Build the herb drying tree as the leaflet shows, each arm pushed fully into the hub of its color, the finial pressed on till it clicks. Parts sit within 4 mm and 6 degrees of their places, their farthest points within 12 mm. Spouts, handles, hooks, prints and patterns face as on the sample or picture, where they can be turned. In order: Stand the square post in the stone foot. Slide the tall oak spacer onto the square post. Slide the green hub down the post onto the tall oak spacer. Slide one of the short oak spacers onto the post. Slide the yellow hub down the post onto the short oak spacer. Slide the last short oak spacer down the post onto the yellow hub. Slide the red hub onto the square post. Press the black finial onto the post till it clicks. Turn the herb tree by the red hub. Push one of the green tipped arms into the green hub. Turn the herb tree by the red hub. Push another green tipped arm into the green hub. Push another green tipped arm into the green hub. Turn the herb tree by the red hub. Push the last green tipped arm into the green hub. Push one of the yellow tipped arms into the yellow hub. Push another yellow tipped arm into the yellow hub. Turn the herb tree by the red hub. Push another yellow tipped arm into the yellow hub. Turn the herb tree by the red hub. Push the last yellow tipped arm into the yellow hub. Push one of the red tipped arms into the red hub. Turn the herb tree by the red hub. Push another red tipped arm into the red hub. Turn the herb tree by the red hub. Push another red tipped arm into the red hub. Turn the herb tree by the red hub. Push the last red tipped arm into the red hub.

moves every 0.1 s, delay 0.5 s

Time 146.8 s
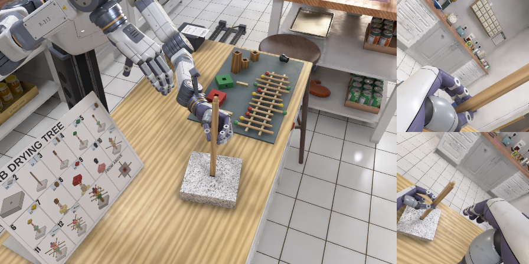C545 R471625420500600500591500458096t515488623i521606624m504606625r487607622l472604602e380620441 L513673417484499401401497516009t515465624i523441625m507440625r490457556l478458551e482684549

L500506500
L500507500e500501500
L501501499500500500500
hold
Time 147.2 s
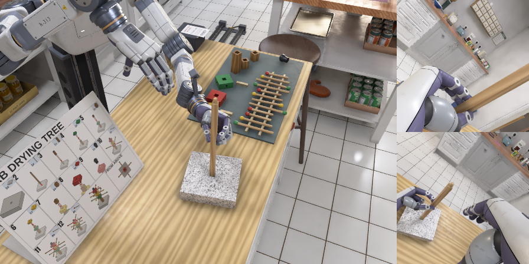C545 R471625420500600500591500458096t515488623i521606624m504606625r487607622l472604602e380619441 L512674418484499401401498516009t515465624i523441625m507440625r490457556l478458551e482684549

hold
hold
hold
hold
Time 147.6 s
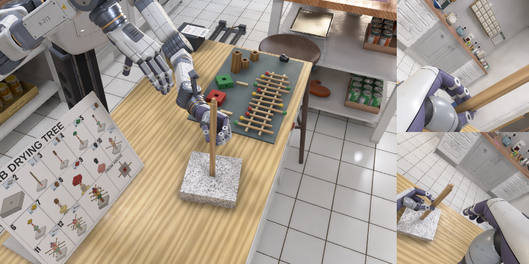C545 R471625420500600500591500458096t515488623i521606624m504606625r487607622l472604602e380620441 L512674418483499401401498517009t515465624i524441625m507440625r490457556l478458551e482684549

Lt504470486i497518492m498515492
L501502501501500501500t505469485m498516492
L501504501
L501507501t505468485
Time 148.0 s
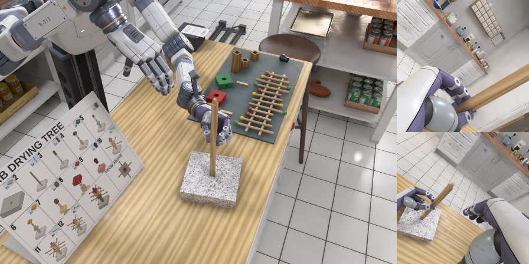C545 R471625420500600500591500458096t515488623i521606624m504606625r487607622l472604602e380620441 L512674418483499401401498517009t515465624i523441625m507440625r490457556l478458551e483684549

L501509500i496518492
L501510500
L501512500
L502514500
L502515500
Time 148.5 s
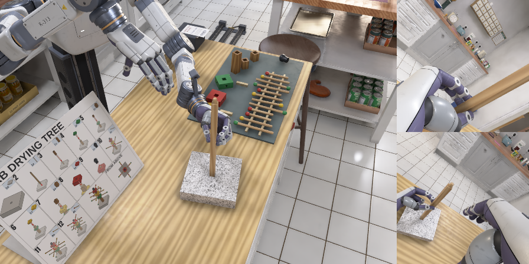C545 R471625420500600500591500458096t515488623i521606624m504606625r487607622l472604602e380619441 L512675418483499401401497517009t516465624i524441625m507440625r490457556l478458551e483684549

L502516500501499501500e498503501
L502517500t502468485e500502502
L502518499
L503520499t501467484i499517493
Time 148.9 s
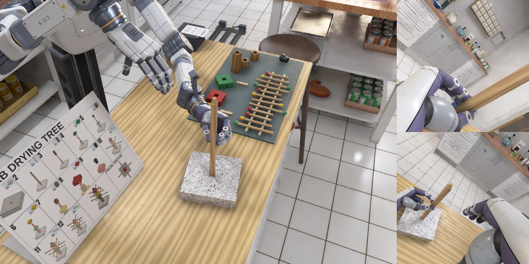C545 R471625420500600500591500458096t515488623i521606624m504606625r487607622l472604602e380619441 L512675418483498401401498517009t516465624i522441625m507440625r490457556l478458551e482685549

L502521499
L503522499e500503502
L503522499e500503502
L504523499e497504501
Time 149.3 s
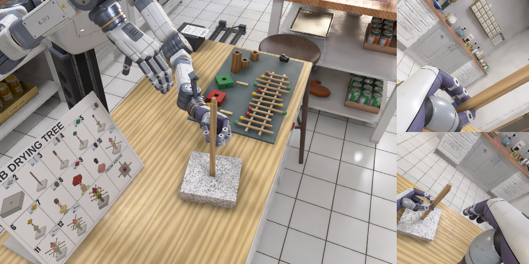C545 R471625420500600500591500458096t515488623i521606624m504606625r487607622l472604602e380619441 L512676419484497401401498516009t519465624i522441625m507440625r490457556l478458551e482685549

L503524499e493507501
L503523499e492508501
L503521499e493508500
L503521499e493507500
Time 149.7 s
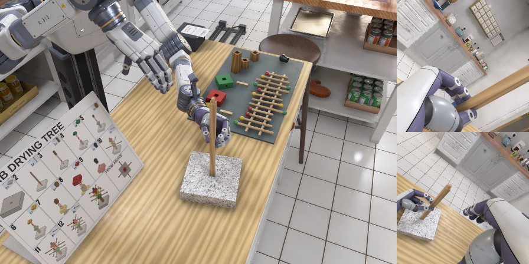C545 R471625421500600500591500458096t515488623i521606624m504606625r487607622l472604602e380620441 L512678418483497401401499517009t522465624i524441625m507440625r490457556l478458551e482685549

L502521499e492507500
L502521500e492507500
L502523500e491507501
L503525499e492507500
